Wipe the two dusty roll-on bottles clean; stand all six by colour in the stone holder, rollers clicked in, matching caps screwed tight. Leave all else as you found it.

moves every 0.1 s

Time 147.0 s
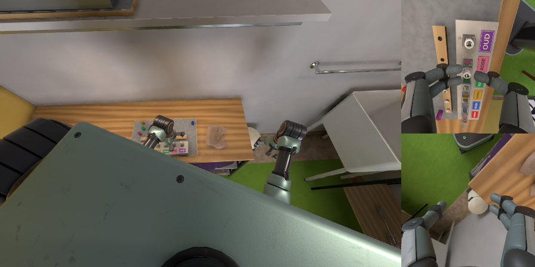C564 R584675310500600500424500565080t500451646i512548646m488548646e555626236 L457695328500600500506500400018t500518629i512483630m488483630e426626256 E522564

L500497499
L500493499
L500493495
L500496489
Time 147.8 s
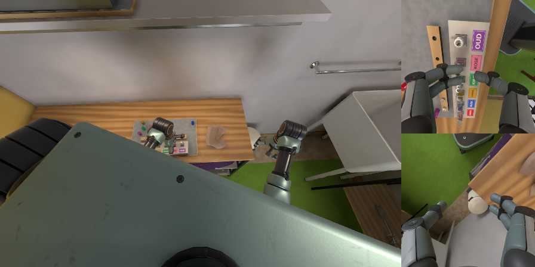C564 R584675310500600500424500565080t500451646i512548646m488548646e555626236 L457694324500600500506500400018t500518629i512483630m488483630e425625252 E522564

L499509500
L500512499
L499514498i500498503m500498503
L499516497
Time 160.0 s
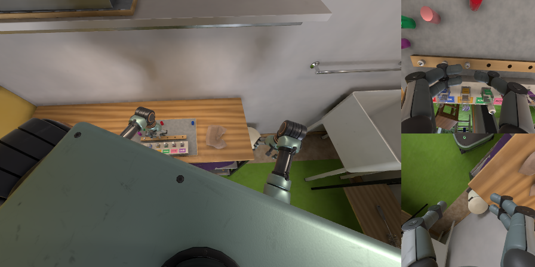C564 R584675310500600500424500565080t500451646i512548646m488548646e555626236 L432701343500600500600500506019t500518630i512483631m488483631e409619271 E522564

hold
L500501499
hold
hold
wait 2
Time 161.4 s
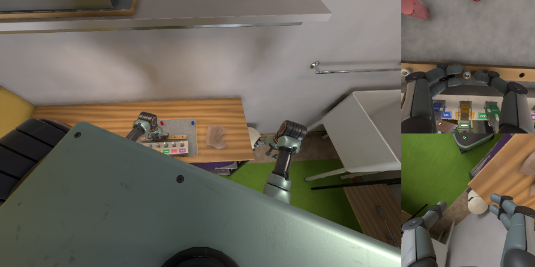C564 R584675310500600500424500565080t500451646i512548646m488548646e555626236 L432710343500600500600500506019t500518630i512483631m488483631e414621272 E522564

Lt500502500
Lt500499499i500502499m500502499
hold
Li500503499m500502499
Lm500502500
Lt500498501i500502501m500502501
Lt500496501i500504501m500504501
Lt500496501i500504501m500504501
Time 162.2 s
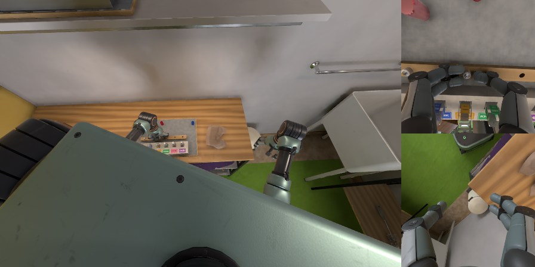C564 R584675310500600500424500565080t500451646i512548646m488548646e555626236 L432710343500600500600500506014t500517629i512486630m488486630e414621272 E522564

Lt500496500i500505500m500505500
Lt500496500i500505500m500505500
Lt500496500i500505500m500505500
Lt500501500i500505500m500505500
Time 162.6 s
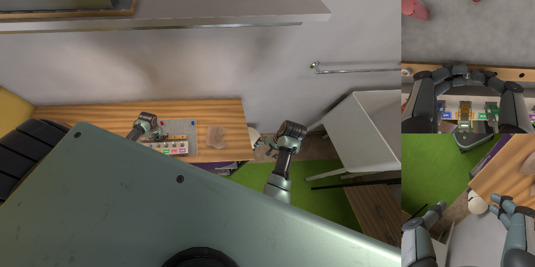C564 R584675310500600500424500565080t500451646i512548646m488548646e555626236 L432710343500600500600500506004t500512630i512492631m488491631e414621272 E522564

Lt500500499i500501499m500501499
Lt500498498m500501498
hold
Lt500496498i500502499m500502499
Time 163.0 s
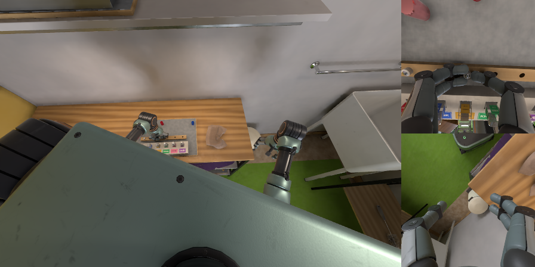C564 R584675310500600500424500565080t500451646i512548646m488548646e555626236 L432710343500600500600500506003t500512629i512492630m488491630e414621272 E522564

Lt500497499
hold
hold
L500494499
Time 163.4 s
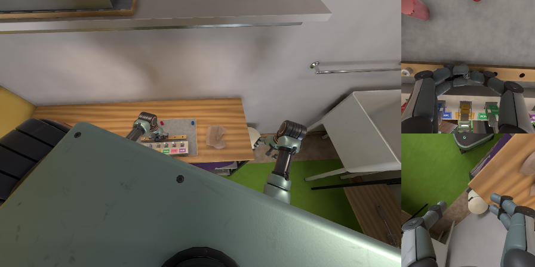C564 R584675310500600500424500565080t500451646i512548646m488548646e555626236 L432710343500600500600500506002t500512629i512493630m488492630e414621272 E522564

L500485499500502500500
L500474499500513500500
L500468499500525500500
L500468498500539500500
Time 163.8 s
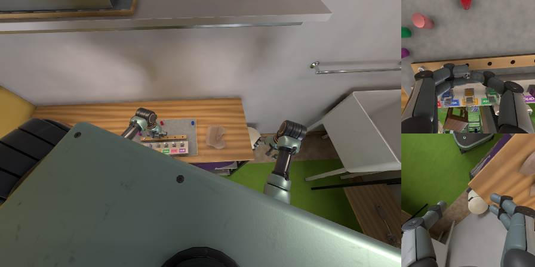C564 R584675310500600500424500565080t500451646i512548646m488548646e555626236 L432700343500600500599500487002t500512629i512493630m488492630e408619271 E522564

L500472495500549500500
L500478488500554500500
L500485480500556500500
L501493471500554500500
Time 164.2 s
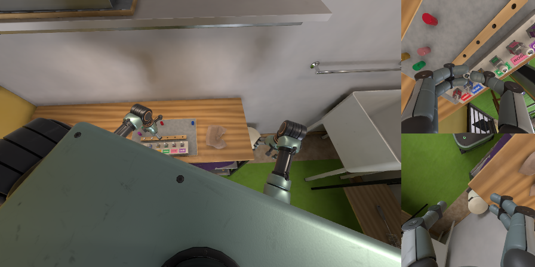C564 R584675310500600500424500565080t500451646i512548646m488548646e555626236 L432690339500600500563500422002t500512629i512493630m488492630e400614267 E522564

L501499465500553500500
L500507471500540500500
L500514482500524500500
L501517491499512500500
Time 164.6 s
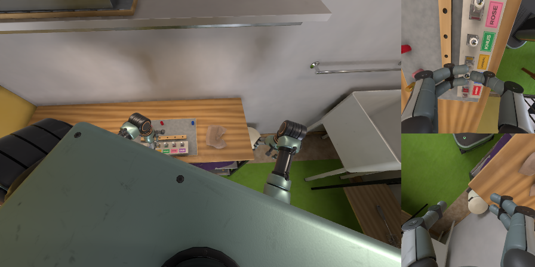C564 R584675310500600500424500565080t500451646i512548646m488548646e555626237 L432692327500600501509501400002t500512629i512493630m488492630e397612259 E522564

L501513498
L500508500
hold
L500501499
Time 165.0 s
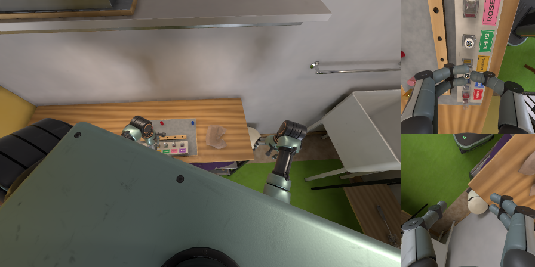C564 R584675310500600500424500565080t500451646i512548646m488548646e555626236 L432695327500600500505500400002t500512629i512493630m488492630e399614258 E522564

hold
hold
Lt500500499i500499500m500499500
Lt500504500i500494500m500495500
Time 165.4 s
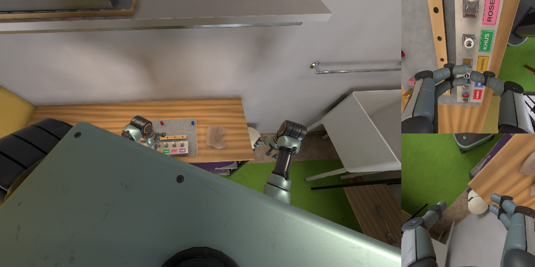C564 R584675310500600500424500565080t500451646i512548646m488548646e555626236 L432695327500600500506500400003t500512629i512492630m488491630e399614258 E522564

Lt500506500i500491500m500492500
Lt500506500i500491500m500492500
hold
hold
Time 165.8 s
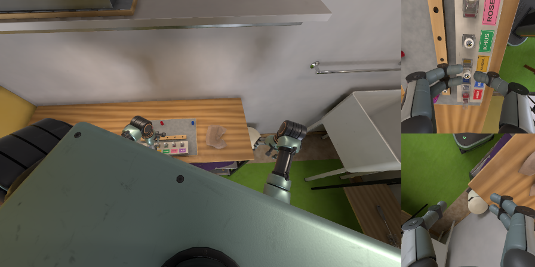C564 R584675310500600500424500565080t500451646i512548646m488548646e555626236 L432695327500600500506500400018t500518629i512483630m488483630e399614258 E522564

Li500499500
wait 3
L500500500
L500499499
L500495499
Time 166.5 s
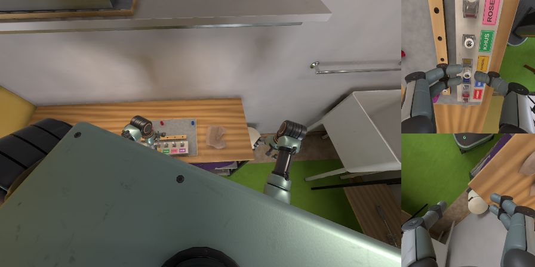C564 R584675310500600500424500565080t500451646i512548646m488548646e555626236 L432695327500600499506499400019t500519629i512483630m488483630e399614259 E522564

L500492498
L500494493
L500499487
L501503489
